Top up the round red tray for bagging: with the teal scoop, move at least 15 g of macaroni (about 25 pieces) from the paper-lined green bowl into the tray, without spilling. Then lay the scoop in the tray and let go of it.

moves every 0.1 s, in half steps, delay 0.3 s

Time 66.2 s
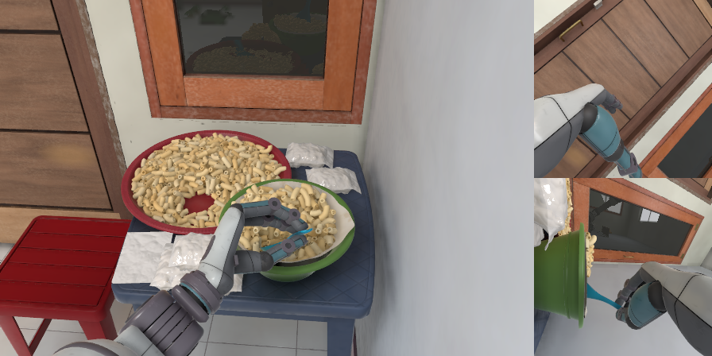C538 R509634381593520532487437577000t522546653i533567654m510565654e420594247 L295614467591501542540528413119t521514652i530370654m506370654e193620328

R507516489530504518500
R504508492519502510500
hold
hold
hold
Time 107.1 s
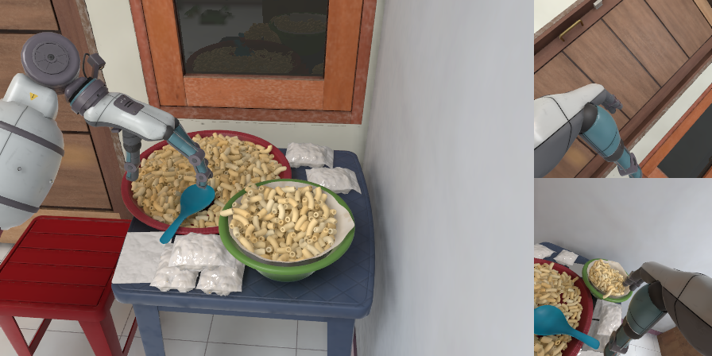C538 R450623413514599497595486473119t521486652i533630653m509630654e375635334 L295614467591501542540528413119t521514652i530370654m506370654e193620328

R437490440496498501500e441506458
R461496463
hold
R499502498
hold
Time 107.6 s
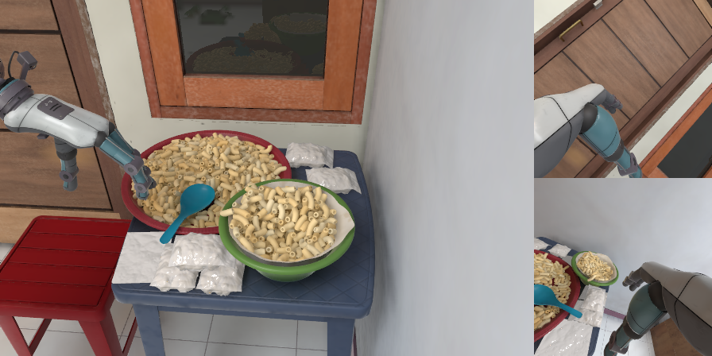C538 R430616396514599497595486474119t521486652i533630653m509630654e362637321 L295614467591501542540528413119t521514652i530370654m506370654e193620328

hold
R516500509496486501500t500505501i500493501m500496500
R532504518492472501500t500509501i500489501m500493500
R544506522489464500500t500512501i500487501m500490500
R544508520489462500500t500512501i501489500m500489500
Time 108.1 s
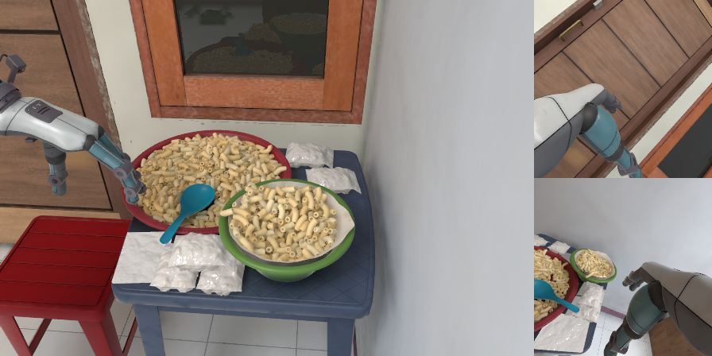C538 R429616394513599496596486475119t521486652i533630653m509630654e361637320 L295614467591501542540528413119t521514652i530370654m506370654e193620328

R542508521489462500500i501490500m500489500
R542510521489462500500i500489500m500489500e558494472
R543510522490462502500t500502499i500489500m500489500e560492471
R544512522492462501500t500505499i500489500m500488500e558490472
R544514522492462501500t500508499i500489500m500488500e554488473
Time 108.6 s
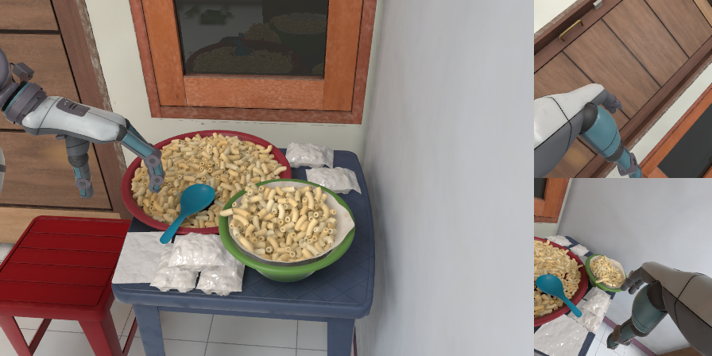C538 R439618399515598491599486507091t521502654i534611655m509615654e374636315 L295614467591501542540528413119t521514652i530370654m506370654e193621328

R544516522491462499500t500510500i500489500m500488500
R544514522491462499500t500511500i500489500m500489500
R544520522490462502500t500511500i500490500m500489500
R547522523490462502500t500511500i500495500m500490500
R547526523492462501500t500511500i500496500m500495500
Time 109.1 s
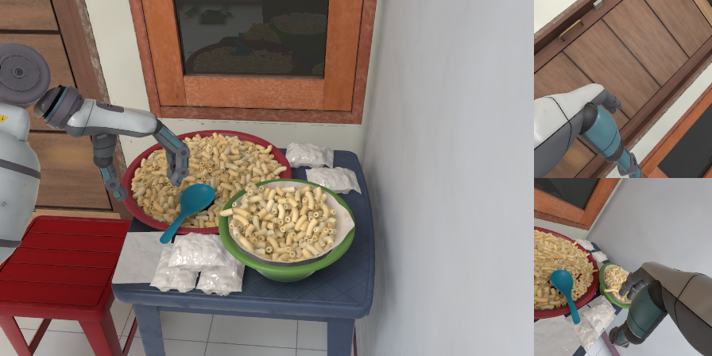C538 R450621404518597487591488539064t521511653i534594655m509597654e389633309 L295614467591501542540528413119t521514652i530370654m506370654e193620328

R549528522491462499500t500510500m500497500
R547532523492462501500t500501500i500497500
R550536524490464502500t501507499i499494499m500494499
R550540524492464501500t500501500i499500500m500499500
R548544525492466501500t500501500i500501500
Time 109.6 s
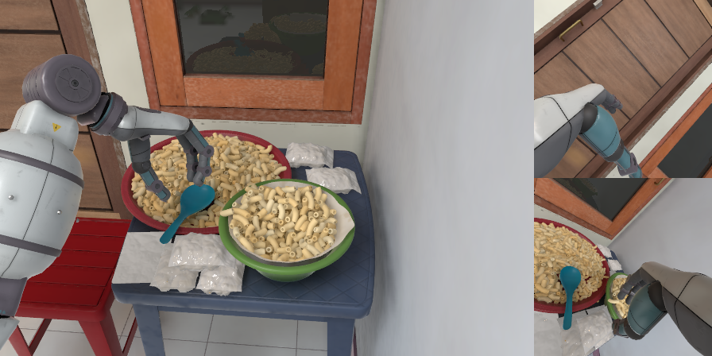C538 R462627410523596485574493567039t521527653i534585655m509586654e403628303 L295614467591501542540528413119t521514652i530370654m506370654e193620328

R543544522494470500500t500507499i500499499m500498499
R528530513496482500500t499500500i501502500m500501500
R512514504500492500500t500501500i500501500m500500501
Rm500502501
hold
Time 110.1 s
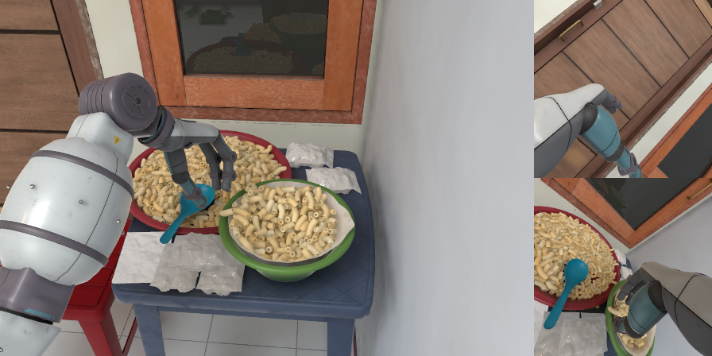C538 R473637416527595484552500585031t522531652i533583654m509583654e414623300 L295614467591501542540528413119t521514652i530370654m506370654e193621328

Rm500501500
R501506502499496496500t500502501i500498501m500497500
R503518501495488491500t500502500i500501500m500498499
R502526499493482488500t501510498i500496499m500494498
R503528497493482488500t500502500i500498500m500499500
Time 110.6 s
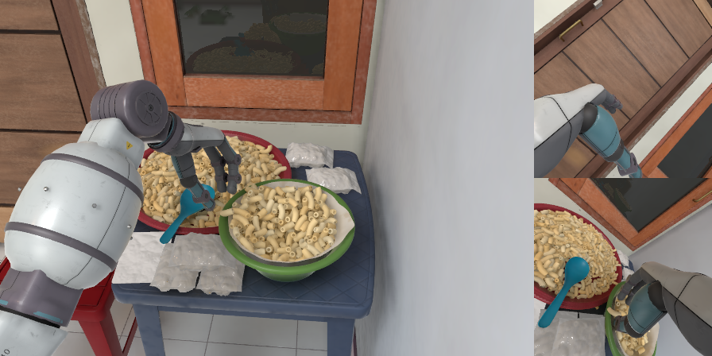C538 R474638416527595484550500586034t522530653i533585654m509585655e414623299 L295614467591501542540528413119t521514652i530370654m506370654e193620328

R503528497496488491500t500504499i500497500m500499500
R504522499t500509498i500495499m500496499
R504516499t499499500i501500500m500501500
R502510499500500500500t499496501i500501500
R502508499i500503501
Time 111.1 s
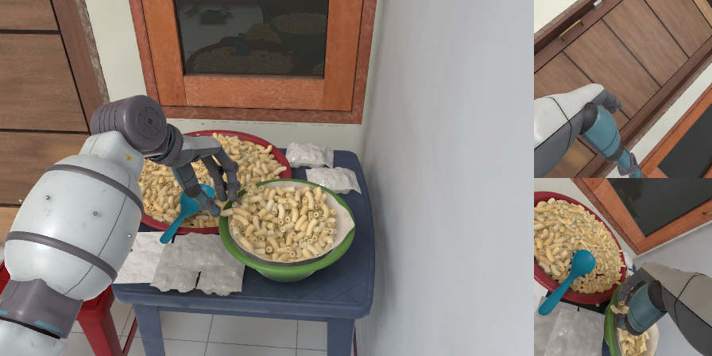C538 R475643415537592484540500592026t522536653i533582654m509581654e416621295 L295614467591501542540528413119t521514652i530370654m506370654e193620328

Rt500497501m500501501
hold
hold
hold
hold
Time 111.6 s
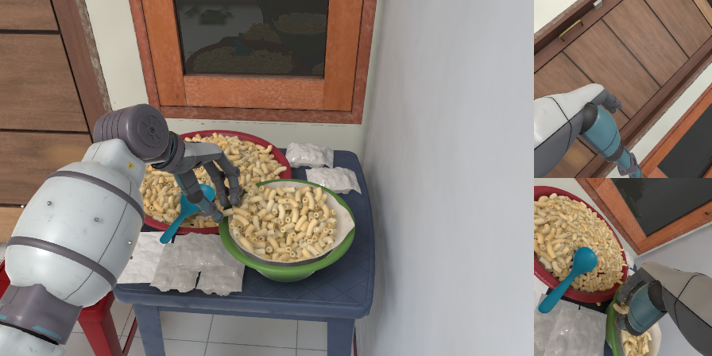C538 R476646415537591484540500592027t521534653i533581654m509582654e416621294 L295614467591501542540528413119t521514652i530370654m506370654e193620328

hold
hold
hold
hold
Ri501501501
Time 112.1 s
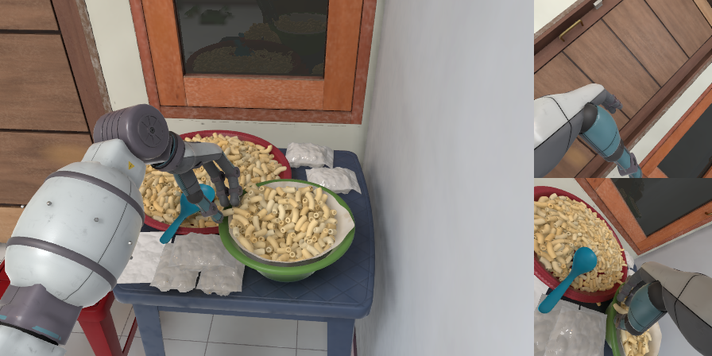C538 R476646415537591484540500592027t521534653i533581654m509582655e416621294 L295614467591501542540528413119t521514652i530370654m506370654e193620328

hold
hold
Ri500501500
hold
hold
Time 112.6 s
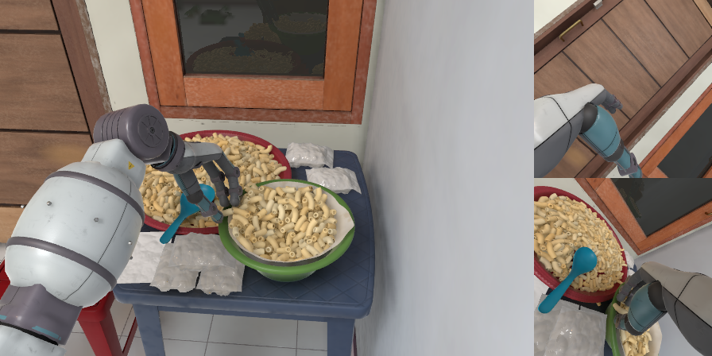C538 R475646415537591484540500592027t521534653i534582655m509582655e416621294 L295614467591501542540528413119t521514652i530370654m506370654e193620328

hold
hold
hold
hold
hold
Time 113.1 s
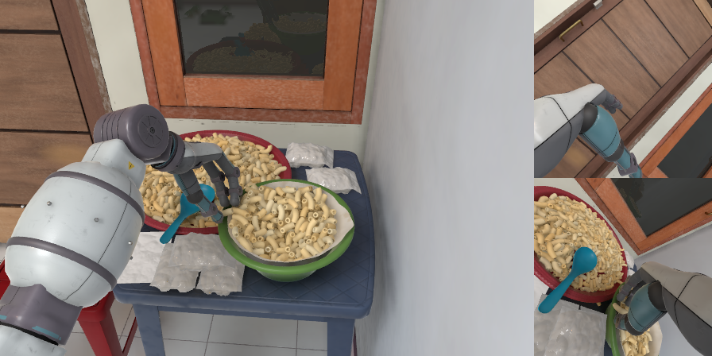C538 R476646415537591484540500592027t521534653i534582655m509582655e416621294 L295614467591501542540528413119t521514652i530370654m506370654e193620328

hold
hold
Ri499500500
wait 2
Ri500500499
hold
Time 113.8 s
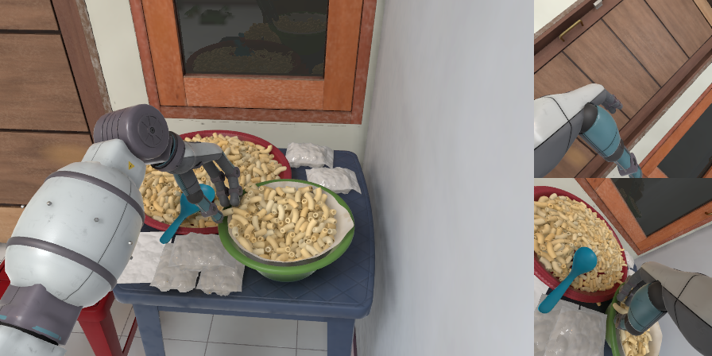C538 R476646415537591484540500592027t521534653i533582655m509582655e416621294 L295614467591501542540528413119t521514652i530370654m506370654e193620328

hold
Ri501501500
hold
Ri501501501
hold
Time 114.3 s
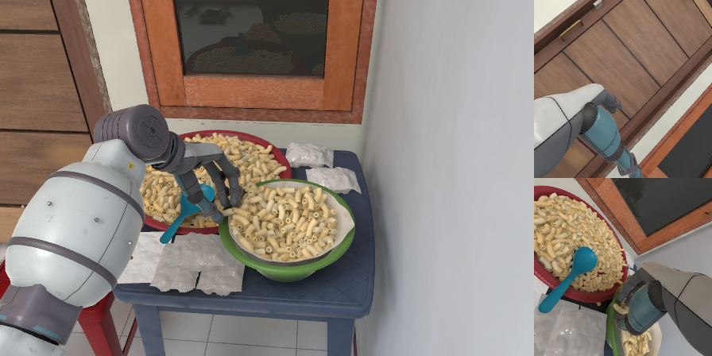C538 R476646415537591484540500592027t521534653i533582654m509582655e416621294 L295614467591501542540528413119t521514652i530370654m506370654e193620328

Ri500500501
hold
hold
hold
Ri500499500
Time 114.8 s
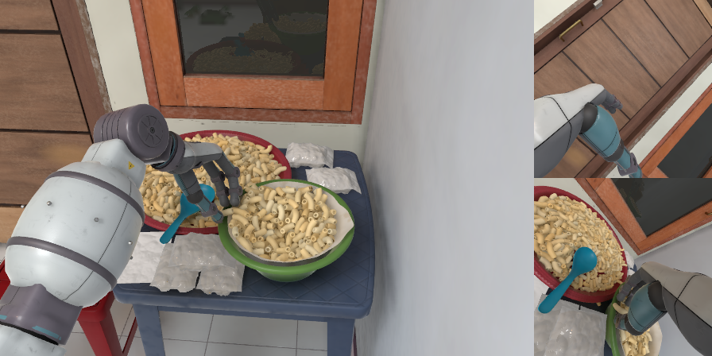C538 R476646415537591484540500592027t521534653i534582655m509582655e416621294 L295614467591501542540528413119t521514652i530370654m506370654e193620328

R500504500t500503500i500495500m500496500
R500506500t500505500i500494500m500495500
Ri500494500m500495500
Rt500504500i500495500m500495500
Rt500504500i500495500m500495500
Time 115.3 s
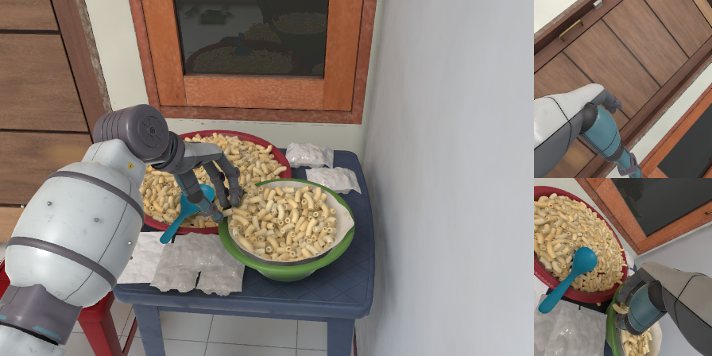C538 R475646415537591484540500592021t521536653i534577655m509579655e415621294 L295614467591501542540528413119t521514652i530370654m506370654e193620328

Rt500504500i500495500m500495500
Rt500504500i500495500m500495500
Rt500504500i500495500m500495500
Rt500504500i500495500m500495500
Rt500504500i500494500m500495500
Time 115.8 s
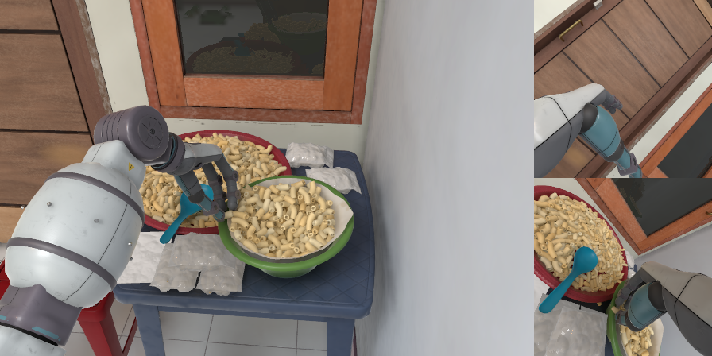C538 R475647415537591484540500592009t521542653i534570655m509572655e415621294 L295614467591501542540528413119t521514652i530370654m506370654e193620328

Rt500505500i500494500m500495500
Rt500505500m500494500
Rt500505500m500495500
Rt500506500
Rt500507499
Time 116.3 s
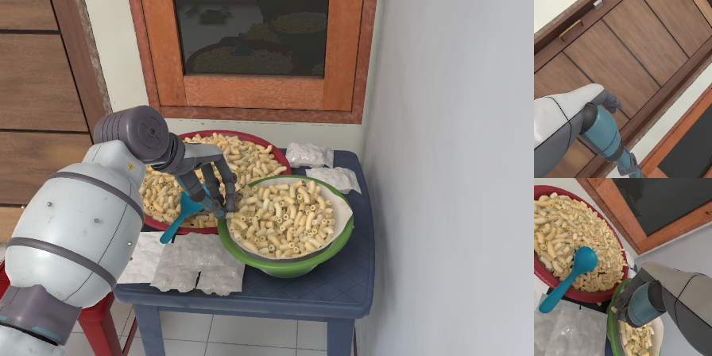C538 R475647415537591484540500592000t522548654i534562655m509564655e415621294 L295614467591501542540528413119t521514652i530370654m506370654e193620328

Rt501505499i500499500m500498499
Rt502508497i499498499m499496498
Rt502508497i499497499
hold
Rm500496498
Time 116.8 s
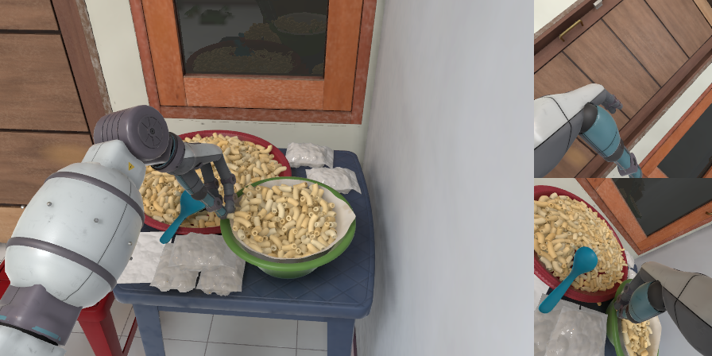C538 R475646415537591484540500592000t520550654i534561654m509562655e415621294 L295614467591501542540528413119t521514652i530370654m506370654e193620328

hold
hold
hold
hold
hold
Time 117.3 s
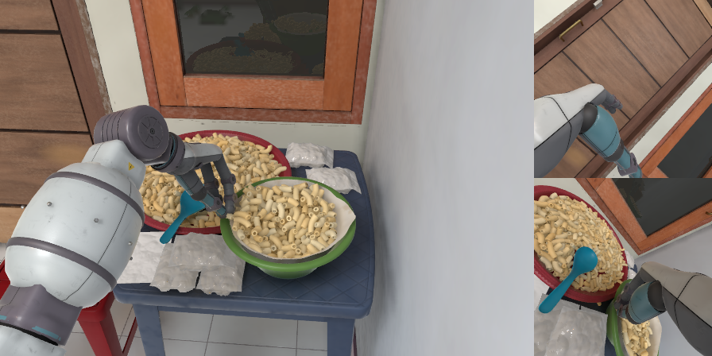C538 R475646415537591484540500592000t521552653i534561655m509561655e415621294 L295614467591501542540528413119t521514652i530370654m506370654e193620328

hold
hold
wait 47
R507500497
R513498495
R519496495
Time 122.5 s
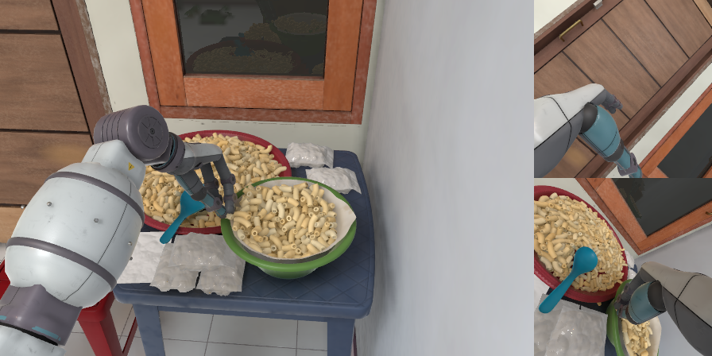C538 R475646415537591484540500592000t521551653i534561654m509561655e415621294 L295614467591501542540528413119t521514652i530370654m506370654e193620328

R519492495
R519490495
R519492495
R518494496
R518496496
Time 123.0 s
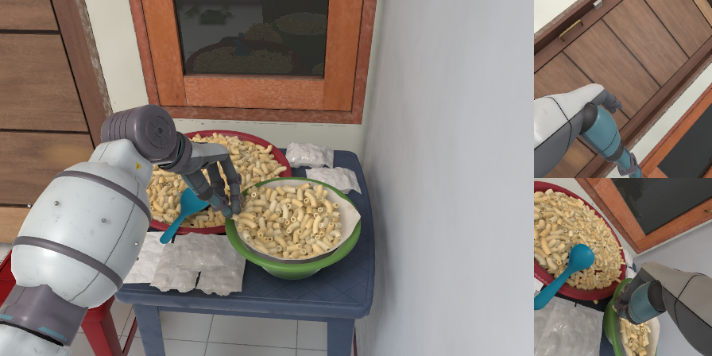C538 R479645414537591484540500592000t521551653i534561655m509561655e417620293 L295614467591501542540528413119t521514652i530370654m506370654e193620328

hold
hold
hold
hold
hold
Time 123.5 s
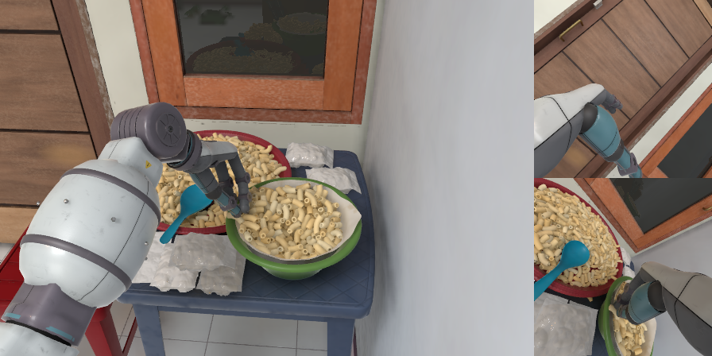C538 R483644413537591484540500592000t522551653i534561655m509561655e419619293 L295614467591501542540528413119t521514652i530370654m506370654e193620328

hold
hold
hold
hold
hold
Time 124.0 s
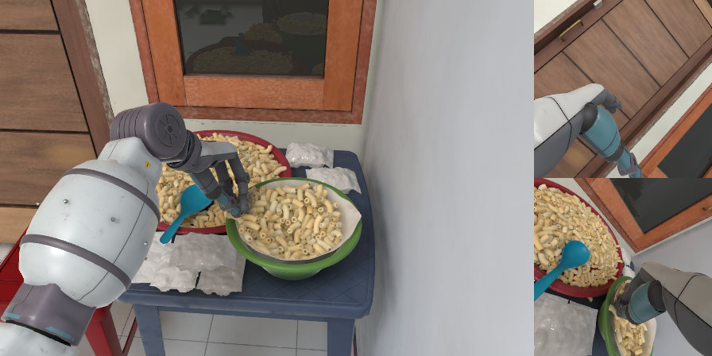C538 R483644413537591484540500592000t522551653i534561655m509561655e419619293 L295614467591501542540528413119t521514652i530370654m506370654e193620328

hold
hold
R502486499t500506498i499497499m499497498
R502468499t500494500i502509502m500510500
R497442499t500478502i503526503m501527502
R483426496500502500500t500466501i502541501m501542502
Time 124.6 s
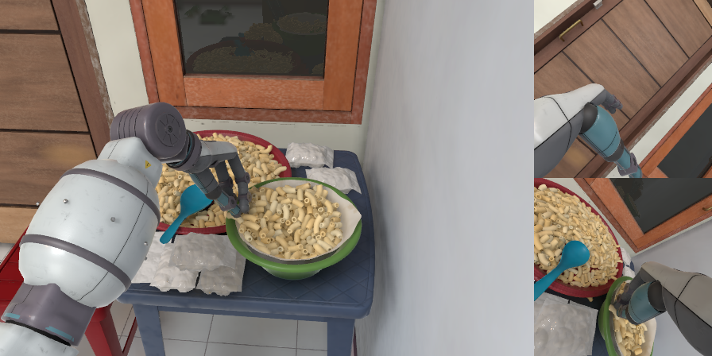C538 R483644413537591484540500592000t522551653i534561655m509561655e419618293 L295614467591501542540528413119t521514652i530370654m506370654e193621328

R463422488501512502500i501533499m500529500
R445430478501522504500t500478499i498517498m499516498
R432440472501528504500t500489499i497508498m499506498
R425446471501530504500t500495499i498504499
R420456470501530504500
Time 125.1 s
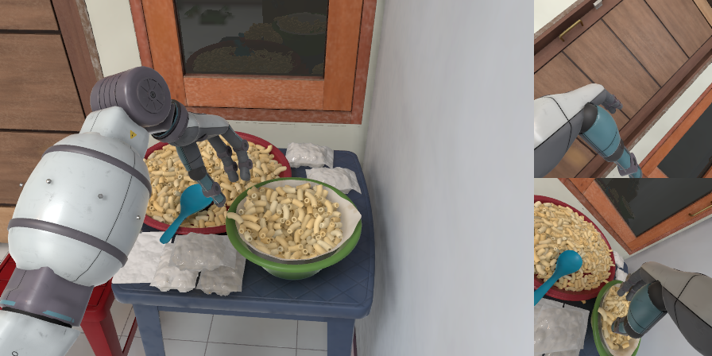C538 R477627411535592482546500589061t521518654i536599656m509599656e421618295 L295614467591501542540528413119t521514652i530370654m506370654e193620328

R416464470501528504500
R412472471499528503500
R410478470499526503500
R408486471500526504500
R414490470501524504500
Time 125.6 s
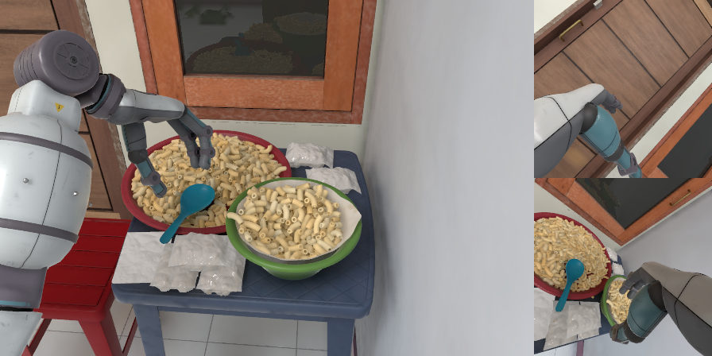C538 R457616403528593477566499575070t521513653i534603655m509603655e411624300 L295614467591501543541528413119t521514652i530370654m506370654e193620328

R444494481
R476498492498506501500
hold
hold
hold
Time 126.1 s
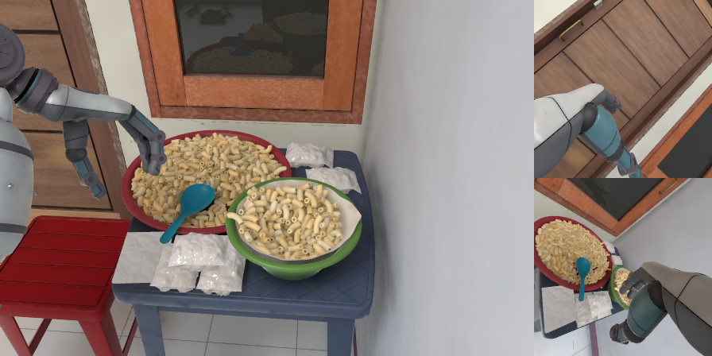C538 R440613397523594474577499564070t521513653i534603655m509603655e403628302 L295614467591501543541528413119t521514652i530370654m506370654e193620328

hold
hold
hold
hold
hold
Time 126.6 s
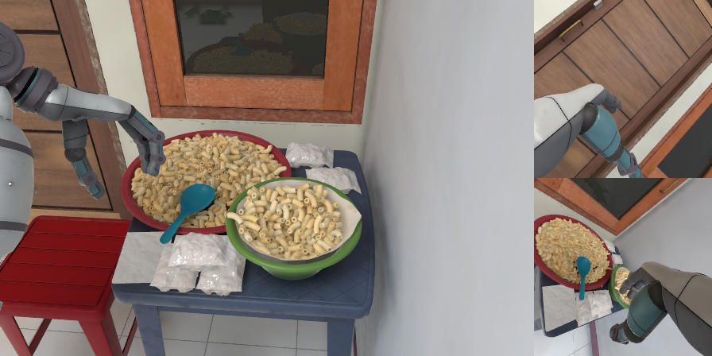C538 R440613397522594474577500564070t521513653i534603655m509603655e403628303 L295614467591501543540528413119t521514652i530370654m506370654e193620328

hold
hold
hold
hold
hold
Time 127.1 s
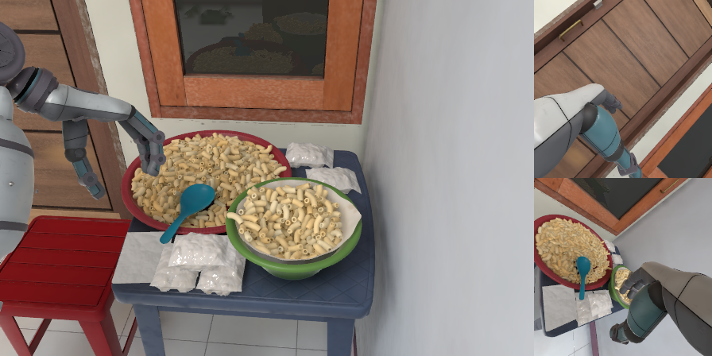C538 R440613397522594474577500564070t521513653i534603655m509603655e403628303 L295614467591501542540528413119t521514652i530370654m506370654e193620328

hold
hold
hold
hold
hold
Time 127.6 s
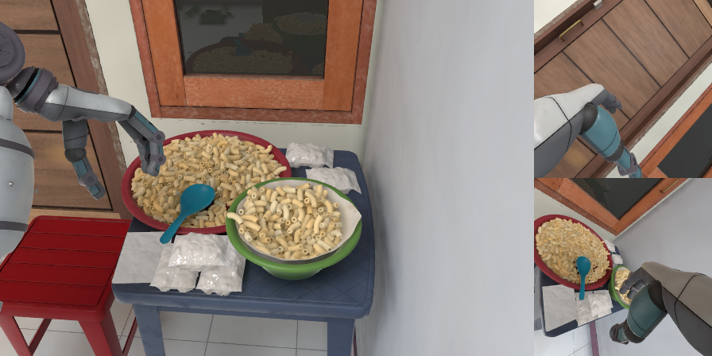C538 R440613397522594474577500564070t521513653i534603655m509603655e403628303 L295614467591501542540528413119t521514652i530370654m506370654e193620328

done
